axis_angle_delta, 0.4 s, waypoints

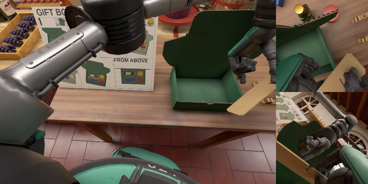R 441 -282 181, 66 39 -65, 27 68 68, 0, tips 16 41 123, 25 52 125, 8 53 124, -10 43 56, -22 42 51. L 420 -218 171, -72 -40 -57, -50 -27 82, 46, tips 14 -5 124, 15 -88 125, 6 -44 74, -10 -40 66, -21 -39 59. Base. Head 17 51. Camera 131 22 462, 48 18 -86, 29 -95 -4

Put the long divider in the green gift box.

right position: 0.0 0.0 0.0; rotation: 0.29 -0.95 0.15 0.3; thumb: 0.3 3.2 -1.8; index: -0.6 -1.6 -0.8; middle: -0.3 -1.5 -0.9; ring: 0.0 0.0 0.0; little: 0.0 0.0 0.0
left position: -0.2 0.8 0.8; rotation: 0.11 -0.83 -0.55 3.6; gripper: 4.3; thumb: 0.0 -0.3 0.0; index: 0.0 0.4 0.0; middle: 0.0 0.0 0.0; ring: 0.0 0.0 -0.1; little: 0.0 0.0 0.0
base: 0.0 0.0 0.0
